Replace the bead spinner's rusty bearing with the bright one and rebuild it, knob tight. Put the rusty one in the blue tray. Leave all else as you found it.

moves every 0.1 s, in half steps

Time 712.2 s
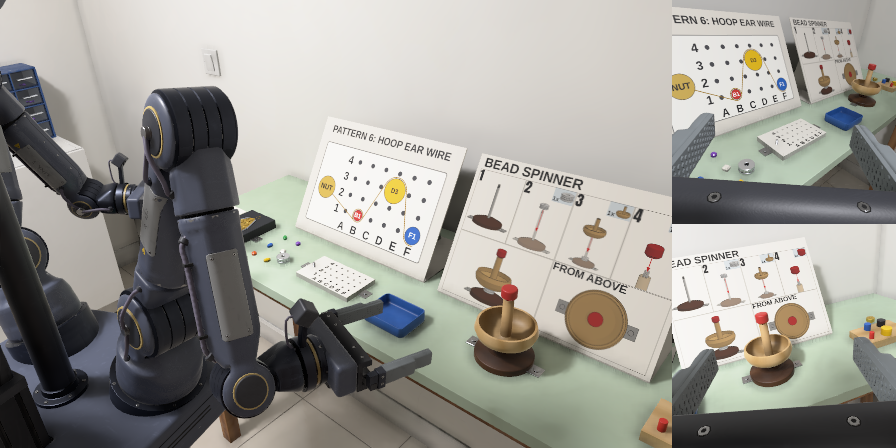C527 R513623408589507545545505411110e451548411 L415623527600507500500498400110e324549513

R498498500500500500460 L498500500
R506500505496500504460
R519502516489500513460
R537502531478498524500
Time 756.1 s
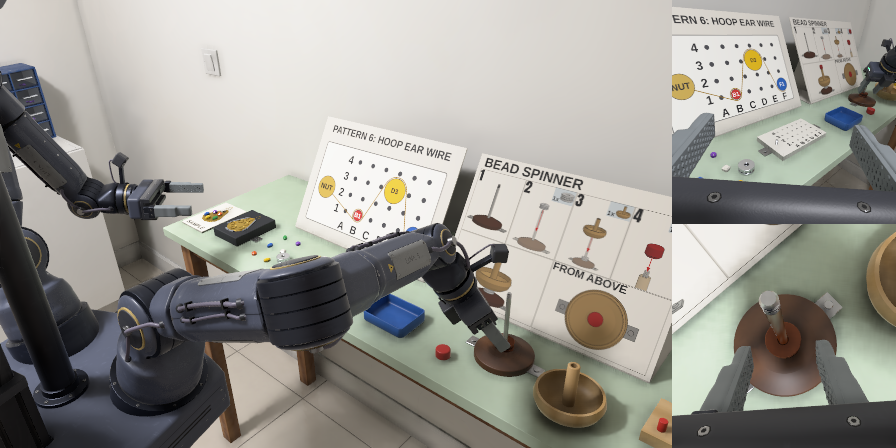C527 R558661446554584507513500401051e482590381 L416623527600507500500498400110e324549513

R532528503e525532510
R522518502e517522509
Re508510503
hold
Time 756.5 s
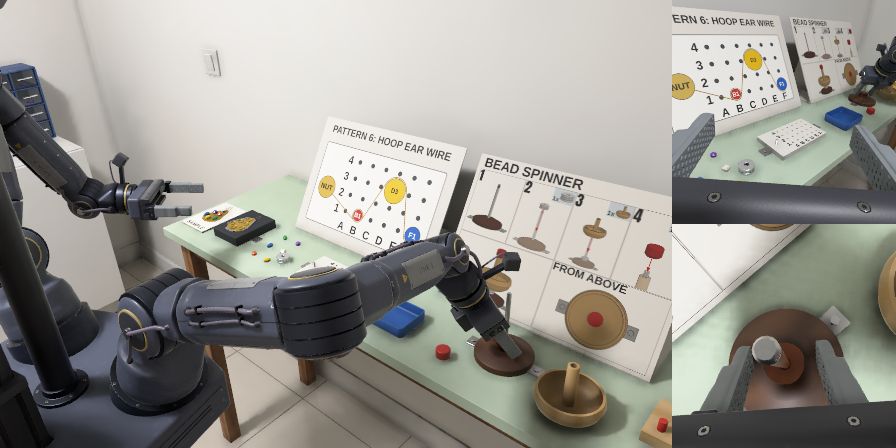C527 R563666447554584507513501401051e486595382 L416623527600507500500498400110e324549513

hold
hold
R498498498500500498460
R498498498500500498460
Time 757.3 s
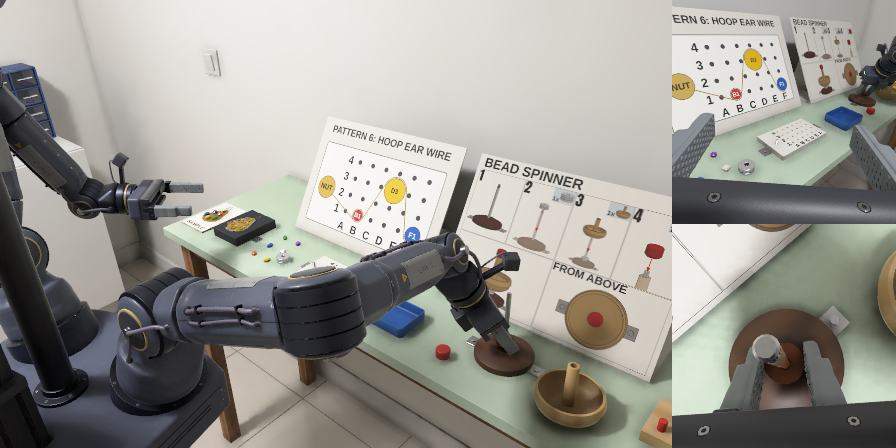C527 R563666447554584507513500401031e486595382 L416623527600507500500498400110e324549514

R498488498
R498472498
R496446500
R496420500e482464504
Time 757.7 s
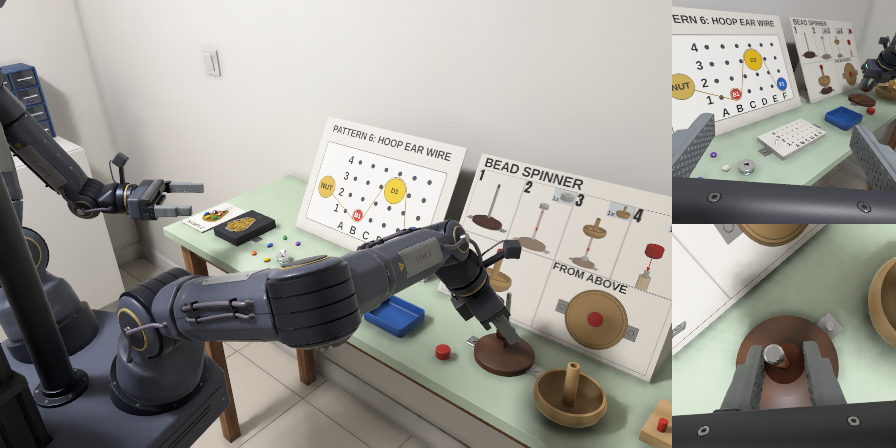C527 R563658447554584507513500401031e485591383 L416623527600507500500498400110e324549514

R498404500e480462504
R498398498e478460506
R496398498e479460508
R496398500e481462512
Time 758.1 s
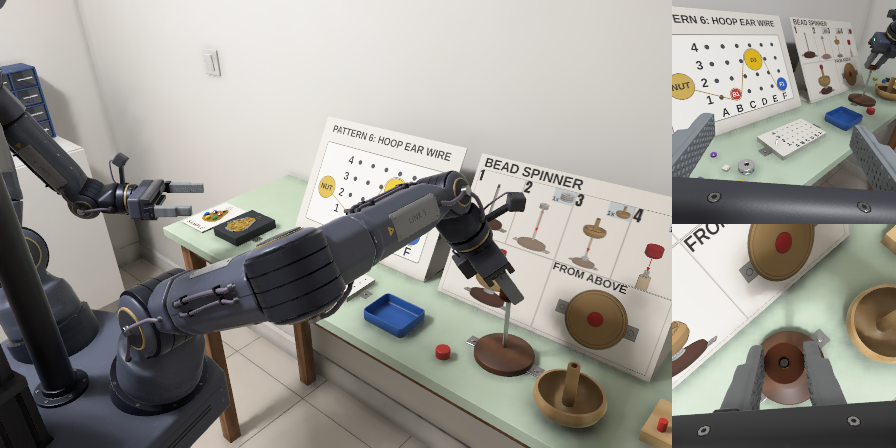C527 R563636447554584507513500401031e480583384 L416623527600507500500498400110e324549513

R475420508500498500500e476466506
R438462523500492500500e467470493
R407500534500486498500e463474485
R391528540500484500500e462478483
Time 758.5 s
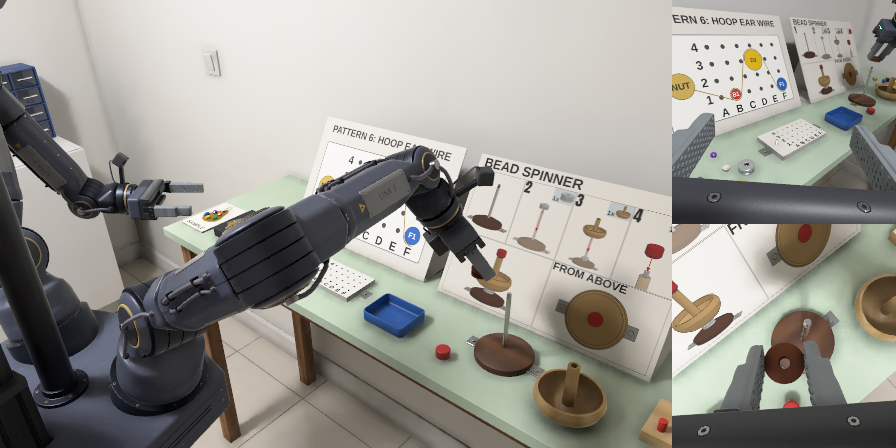C527 R549631453554583511520500402031e473576383 L416623527600507500500498400110e324549513

R387540542500484500500e469484487
R387544544500484500500e477488492
R388548546500482502500e488490497
R390552548500480502500e499492506
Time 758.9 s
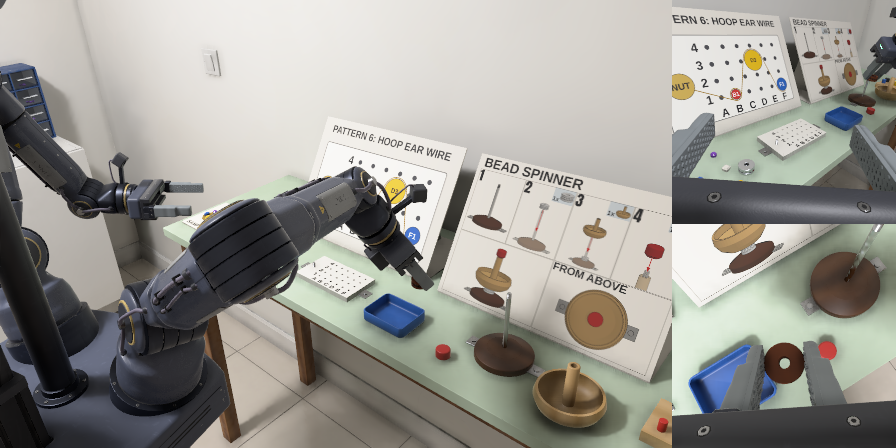C527 R525641462552583517532500405031e468573381 L416623527600507500500498400110e324549513

R402558551500482500500e510490521
R414566554500484500500e526490540
R438558546500488500500e534496545
R463544533500492502500
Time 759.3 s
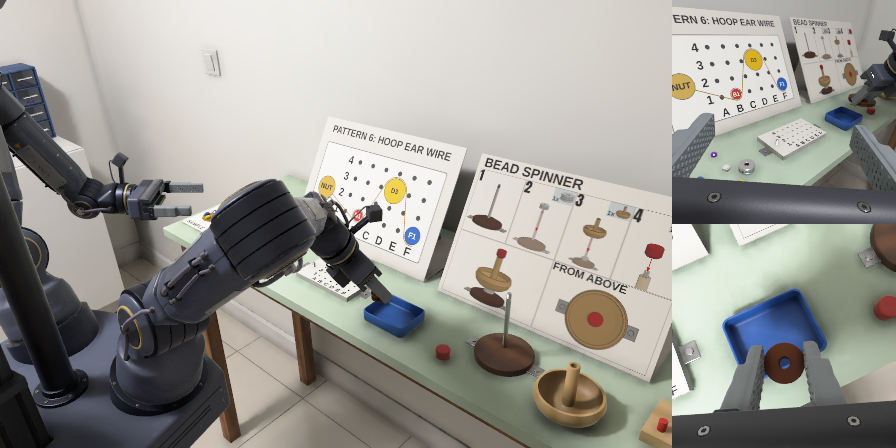C527 R509654472551583522542499409031e472571388 L415623527600507500500498400110e324549513

R483526517500496502500
R493512507
hold
hold
hold
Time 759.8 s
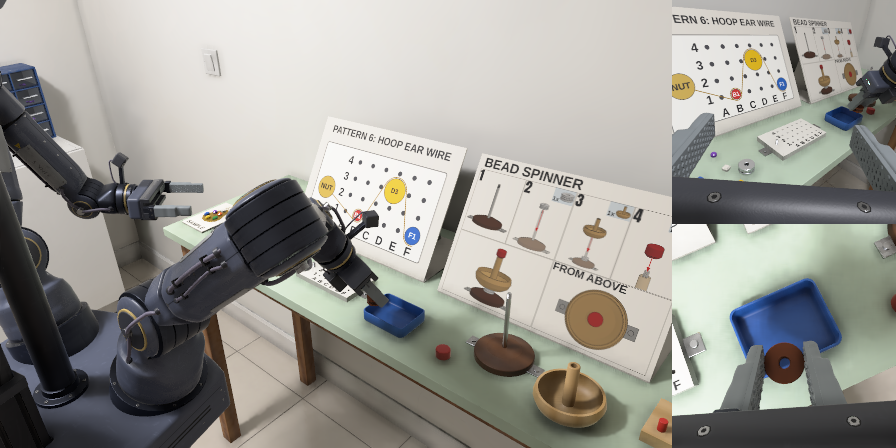C527 R508656474550584523543500410031e476572391 L416623527600507500500498400110e324549513

R508504503
R519514508500498500500
R529528516
R534538517
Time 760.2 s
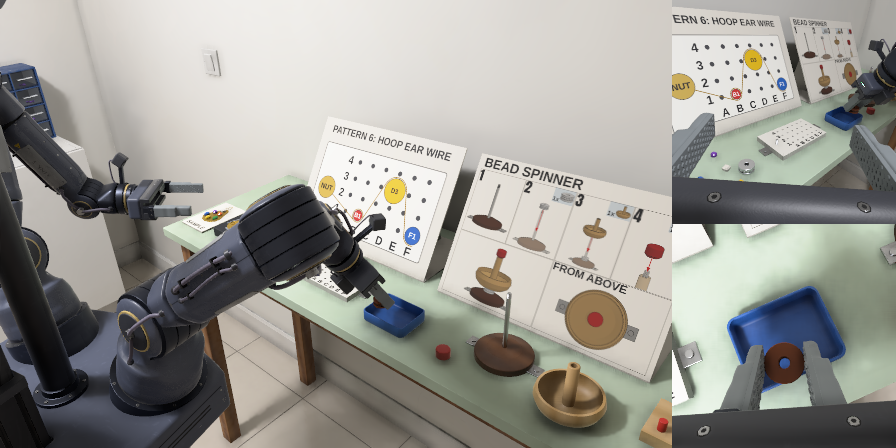C527 R511659475549584523543499410031e480575393 L415623527600507500500498400110e324549513

R529542514502500500500
R519540508e537546507
R508532505
R502520502
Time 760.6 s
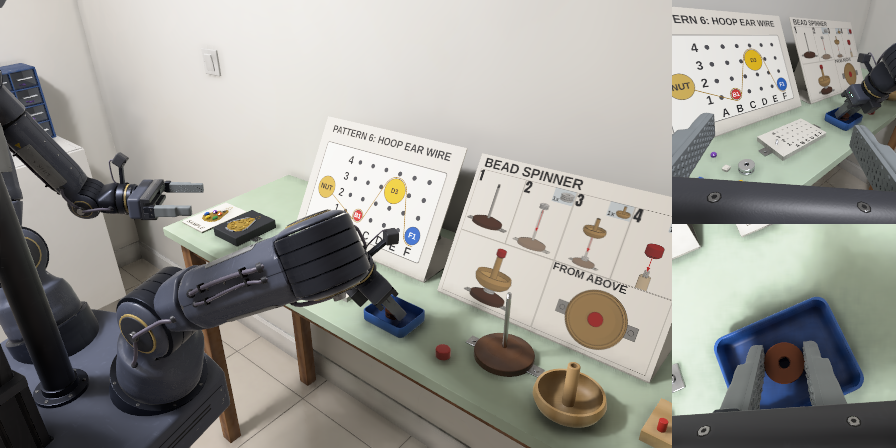C527 R517669479549584524543500410031e488584395 L416623527600507500500498400110e324549513

R498508498
R498500498
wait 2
R498498500500500500510
hold
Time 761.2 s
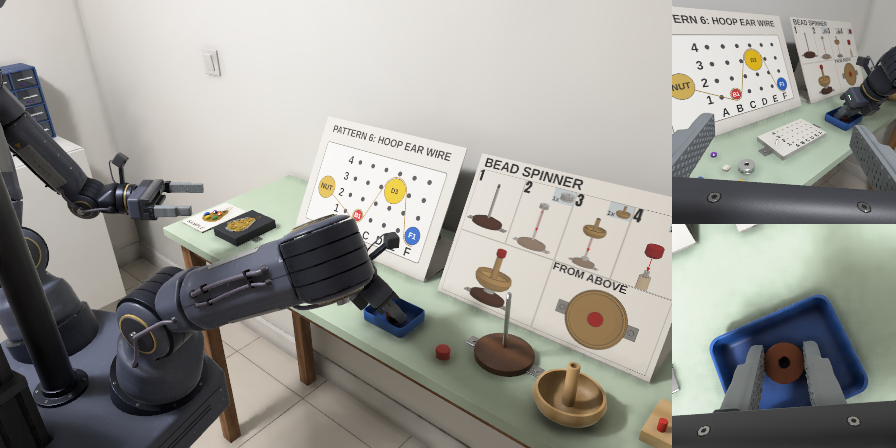C527 R517670479549584524543500410031e489585395 L416623527600507500500498400110e324549513

hold
R498498498
hold
hold
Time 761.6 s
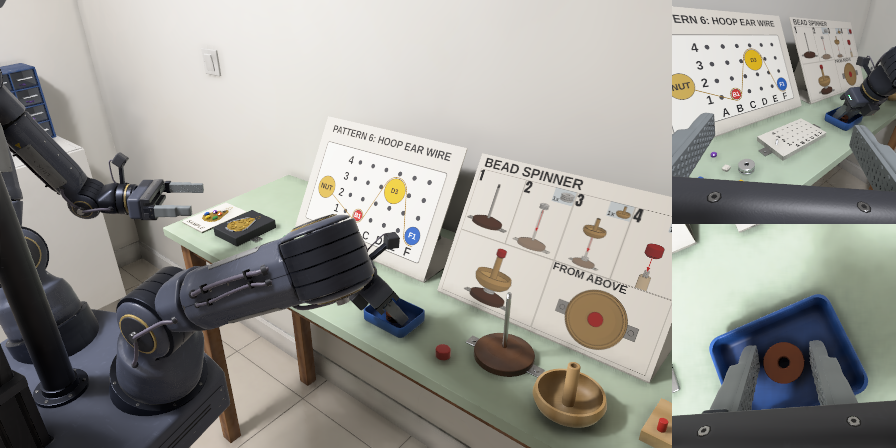C527 R517670479549584524543500410041e489585395 L416623527600507500500498400110e324549513

R496490498 L490498503
R492474495 L479498510
R482450500500498498500 L465500517
R471424511500494498500e458444500 L454500524
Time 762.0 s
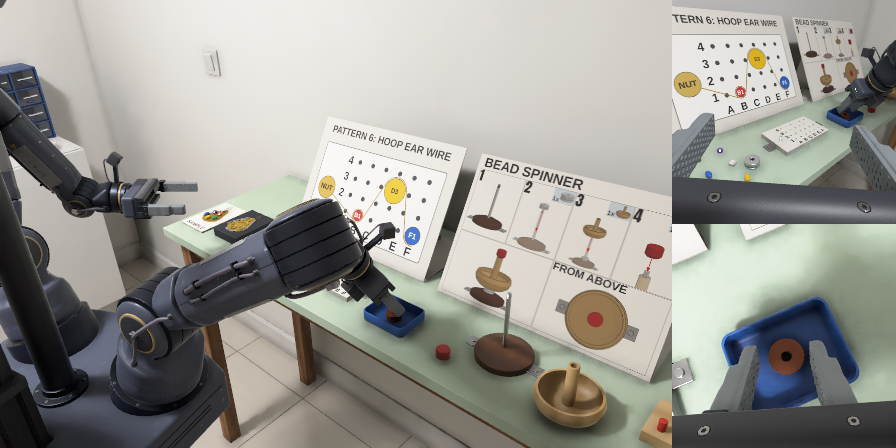C527 R515663479549583524545500410041e485580395 L411623530600507500500498400110e322549512

R464424543500488500500e475458516 L448498529
R459446582500480500500e512486545 L448498529
R445468603500474500500e534502565 L454500526
R424482599500474500500e537508575 L462500521
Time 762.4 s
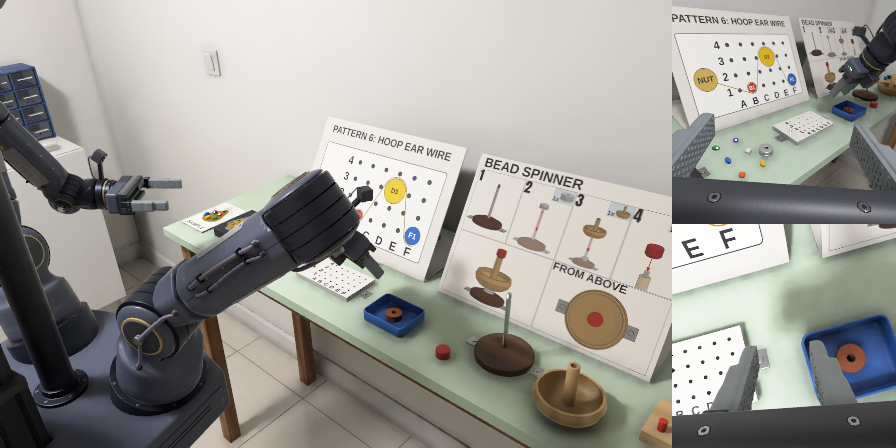C527 R504652496545583532558500418041e485575403 L400623536600507500500498400110e318549510

R405492587500478500500e533508579 L473500512
R396498575502480500500e530510586
R392502570502480500500e526512594 L496498500
R391502568500482500500e521514603
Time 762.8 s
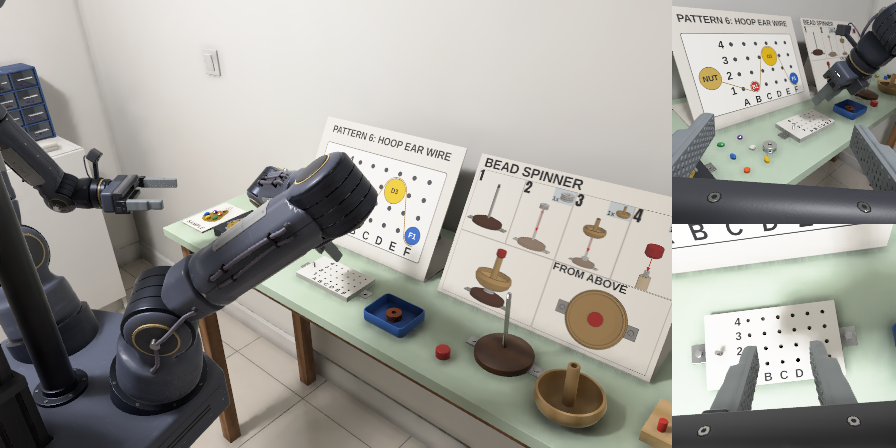C527 R482652513540583538569500428041e492577421 L398623537600507500500498400110e318548510

R388502570500482500500e514518613
R391502568502482500500e502518614
R395504567502482500500e494522615
R403510567500480500500e488526611
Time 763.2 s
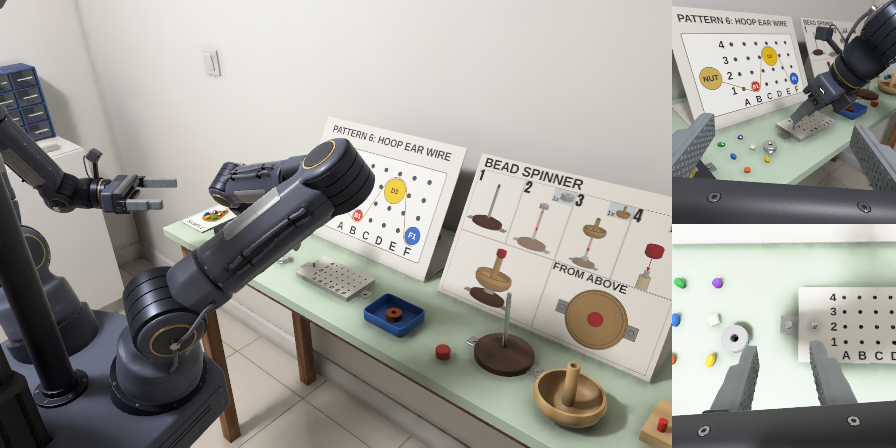C527 R462653526536583543577500436041e492581446 L398623537600507500500498400110e317549510

R422518555500480500500e488528589
R461524534502484500500
R485522517502490502500
hold
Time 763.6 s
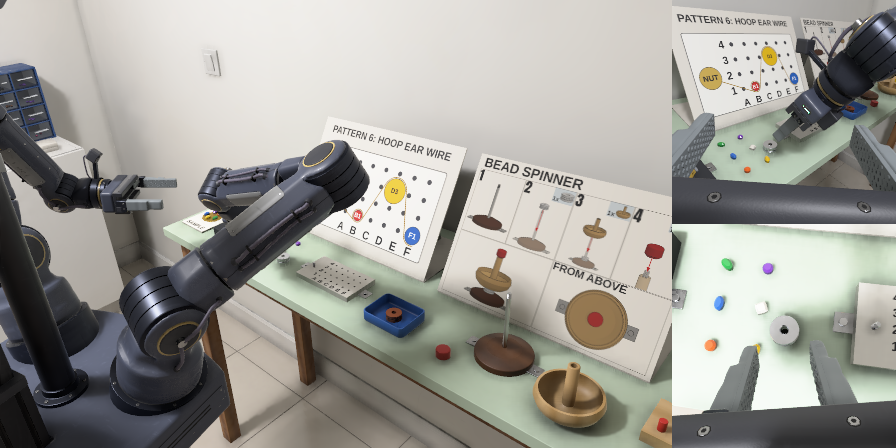C527 R451658535530583547584500446041e491586460 L398623537600507500500498400110e317549510

R500500500500498500500
hold
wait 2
L500498498
R502498496 L500498496
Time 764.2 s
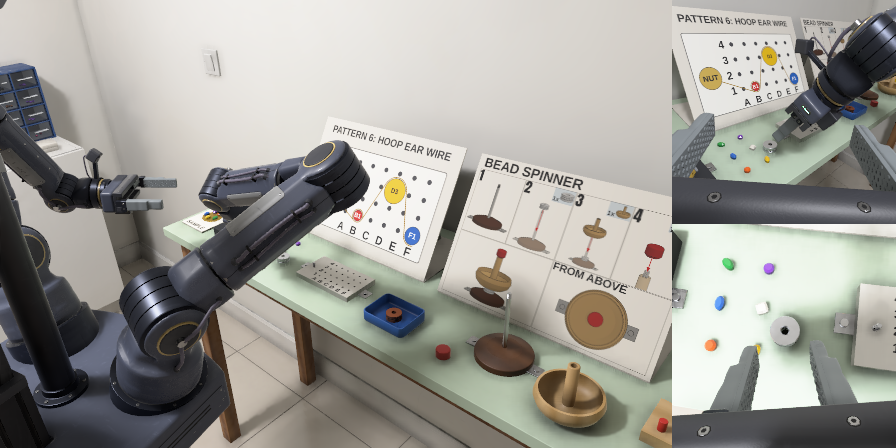C527 R451658535530583547584500446041e491586460 L398623537600507500500498400110e317549510

hold
hold
hold
R502508504500500500511
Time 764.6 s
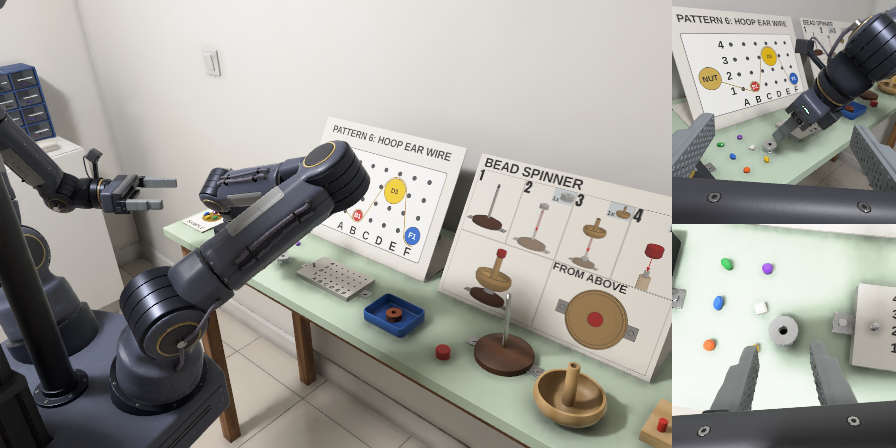C527 R452658534530583547584500446041e491586459 L398623537600507500500498400110e317549509

R505518512
R510528517
R512534519
R514536521502502500500e508534519
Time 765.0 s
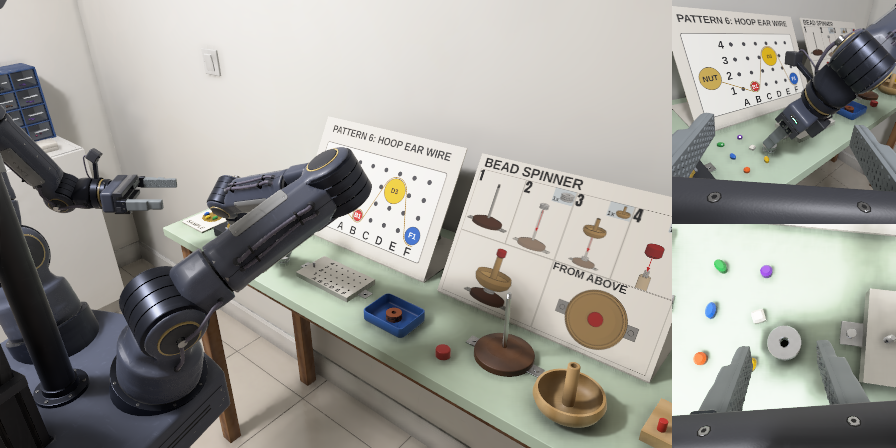C527 R454665539530583547584500446052e492590462 L398623537600507500500498400110e317549509

R514536521e510536517
R512530517 L500498498
R507522511500500500500
R505512506
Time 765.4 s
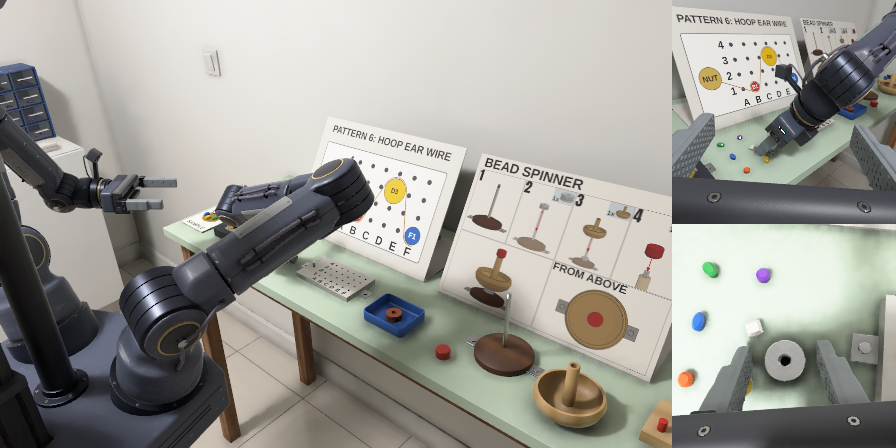C527 R456671542531583547584500445052e493596465 L398623537600507500500498400110e317548509

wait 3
R498498498500500500460
R498498498500500500460
R500498498500500500460
hold
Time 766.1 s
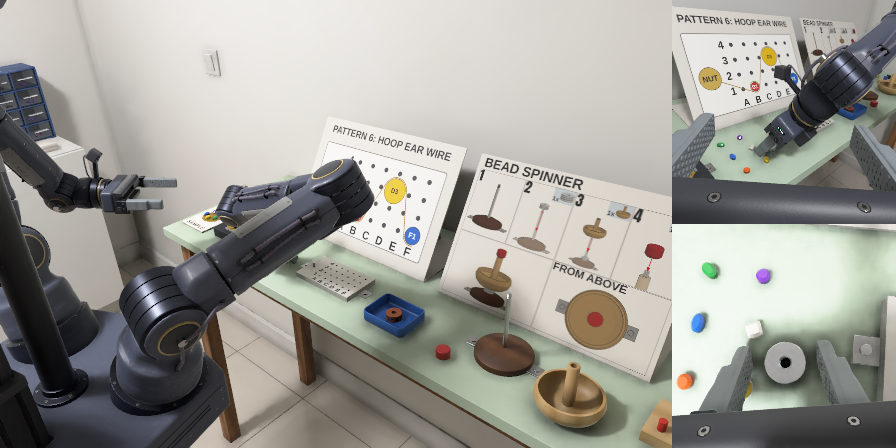C527 R456671542531583547584500445050e493596466 L398623537600507500500498400110e317548509

R500498498500500500460
R498498498500500500465
hold
hold
R500490498
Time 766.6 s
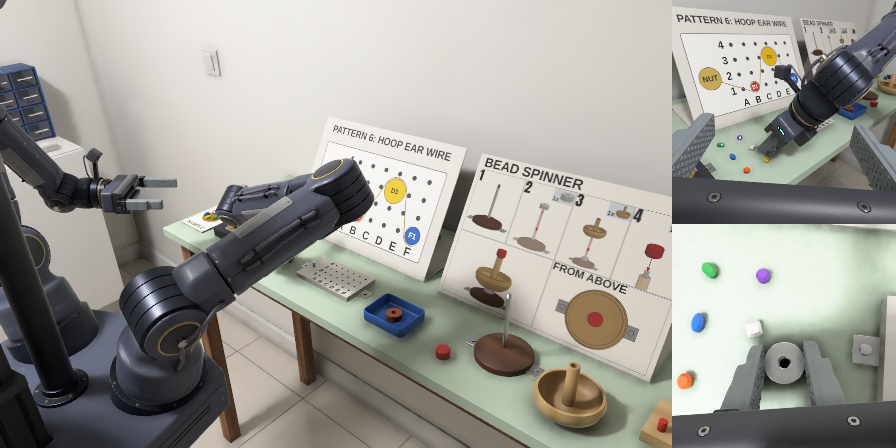C527 R456671542531583547584500445031e493596466 L398623537600507500500498400110e317548509

R497472494
R499444486e498466474
R502412476e496448454
R525400460500506500500e496436428
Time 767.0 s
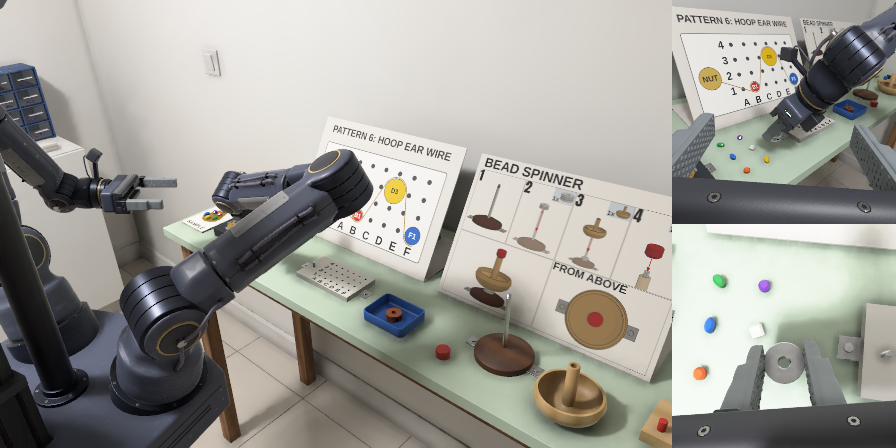C527 R457660540530583547584500446031e492589460 L398623537600507500500498400110e317548509

R553412443500516500500e498440408
R582430431500524500500e498448390
R598452425500526500500e496458384
R604466423500526500500e488466387
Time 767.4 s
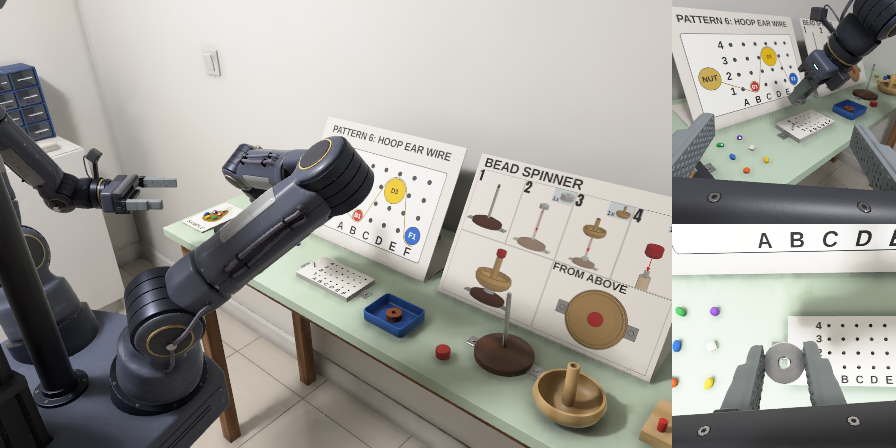C527 R469645528536583543576500436031e492577437 L398623537600507500500498400110e317549509

R606468423500526500500e481472391
R604470423500526500500e475476400
R606470421500526498500e470478408
R605472419500526498500e469484416
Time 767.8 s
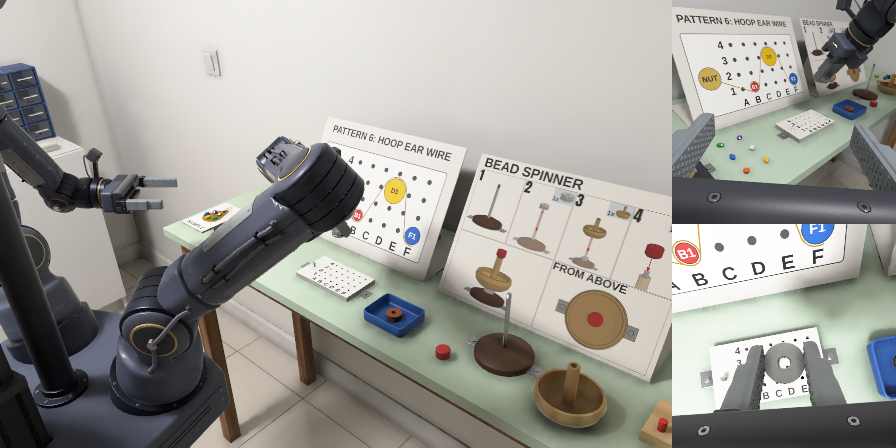C527 R495638509544583534561501421031e486572415 L398623537600507500500498400110e317548510

R603474419500526500500e470490426
R603478415500526500500e472496434
R601480413500524498500e475504440
R599484411500522498500e479510446
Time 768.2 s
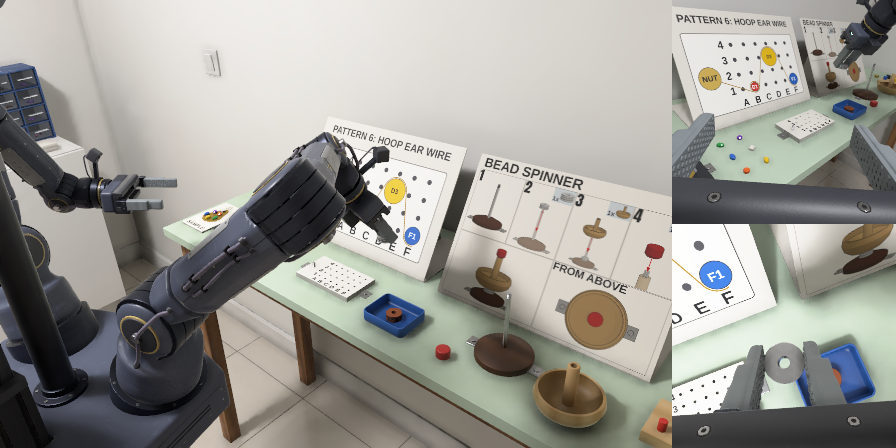C527 R518633492549583526545501411031e480571400 L398623537600507500500498400110e318548510

R597486409500522500500e484514451
R596490407500522500500e488516457
R592494406500520498500e491518463
R590496406498520498500e493518466
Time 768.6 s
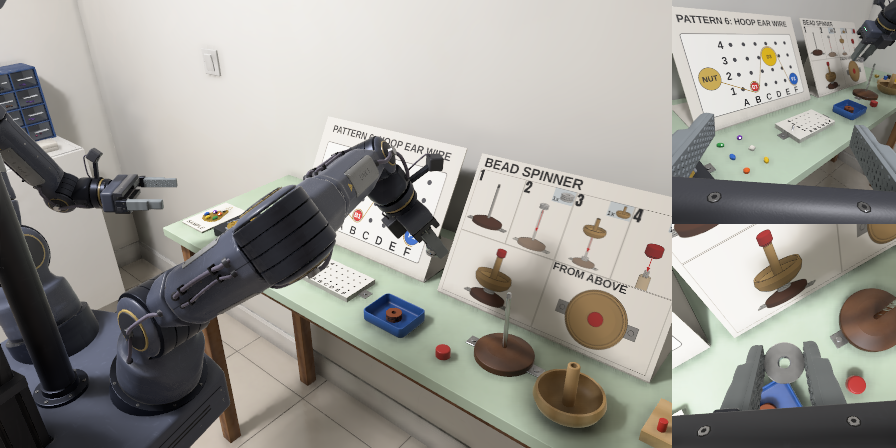C527 R539632472553583518531501405031e478575390 L398623537600507500500498400110e317548510

R592496404498520500500e498520474
R588498406500520500500e502520480
R579500415500518498500e505520484
R562506430500516498500e507520489
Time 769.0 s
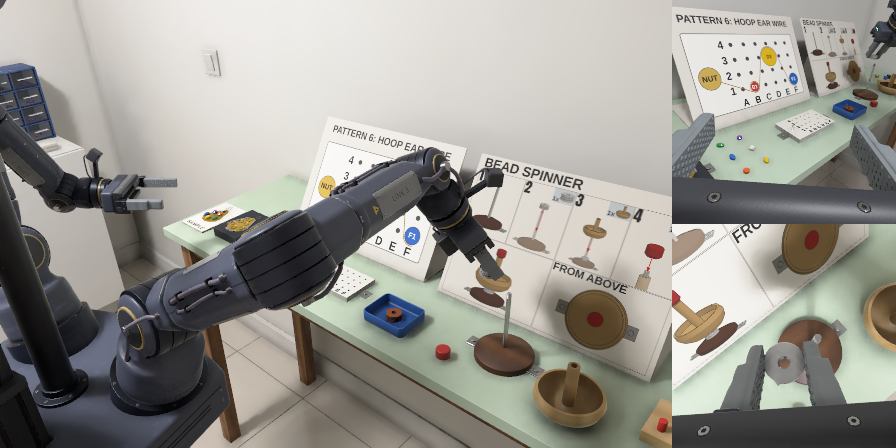C527 R558632452554583510517500401031e478579385 L398623537600507500500498400110e317548510

R535516463
R513518485
R502508496
R498500498500502500500
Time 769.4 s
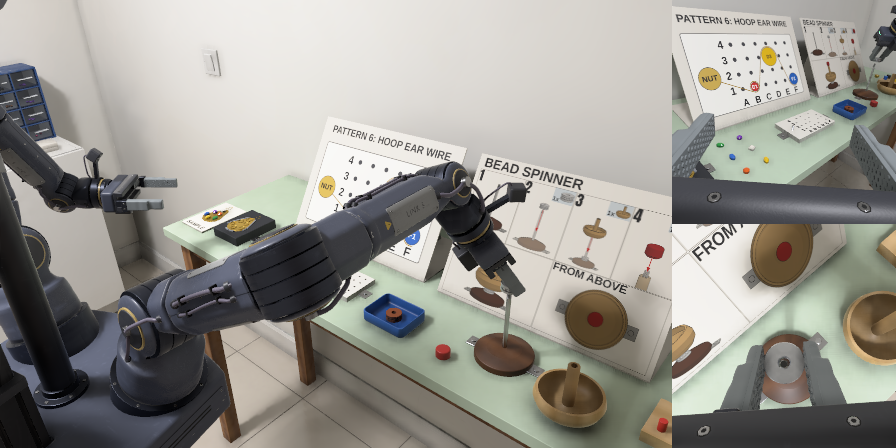C527 R563635447555583508513500401031e479582384 L398623537600507500500498400110e317549509

hold
hold
R496504502
R494512505500500498500
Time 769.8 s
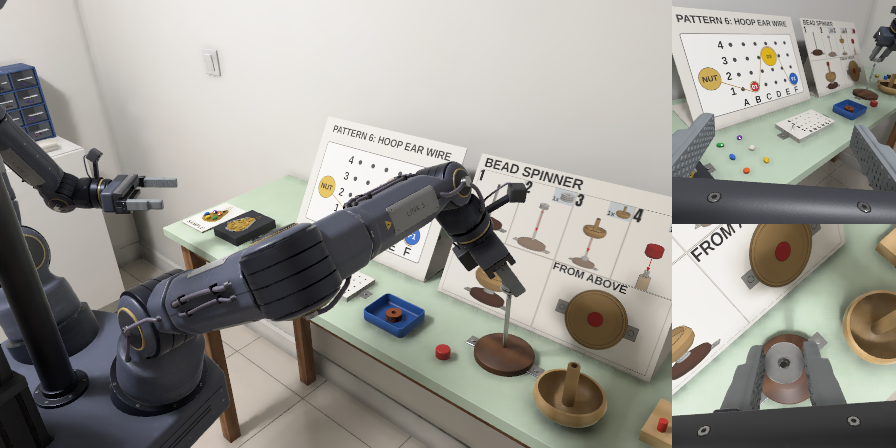C527 R563636447555583507512500401031e479582384 L398623537600507500500498400110e317549509

R496520502
R498524500
R496540500
R498554500e514524495
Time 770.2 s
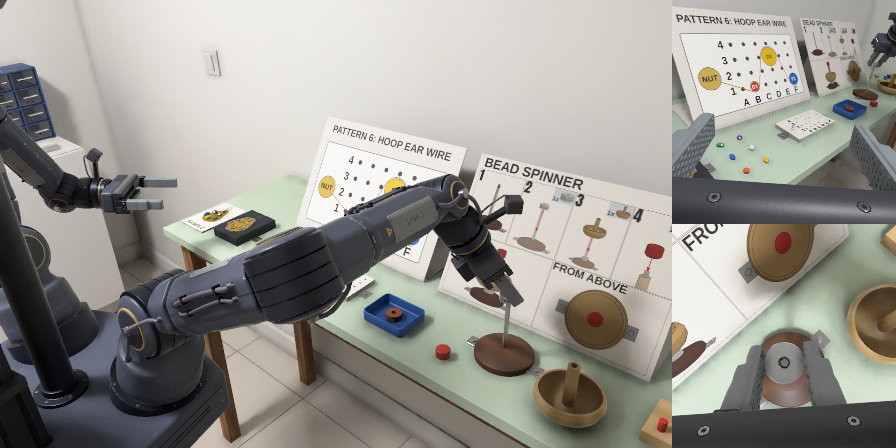C527 R563642447556583507512500401031e480583384 L398623537600507500500498400110e317549509

R498572500e520536494
R498580500e522538496
R496576500e520536496
R496568500e518534498
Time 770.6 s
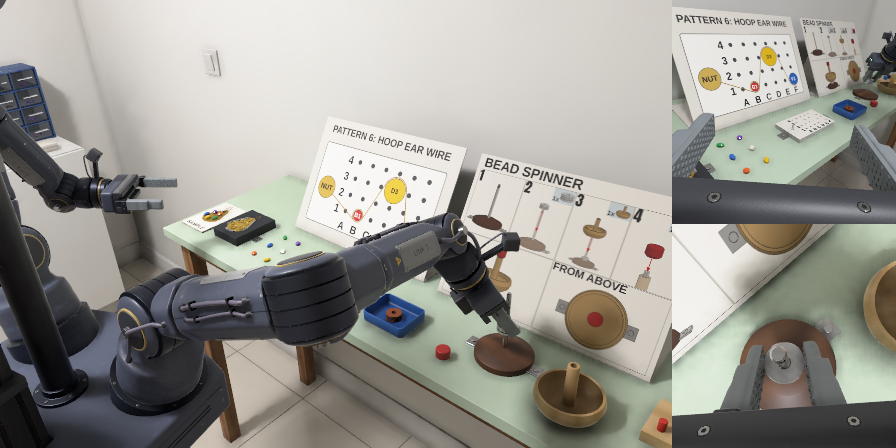C527 R563659447556583507512500401031e484591382 L398623537600507500500498400110e318548510

R498544500e512524499
R498526500e508516501
R496510500e504508502
hold
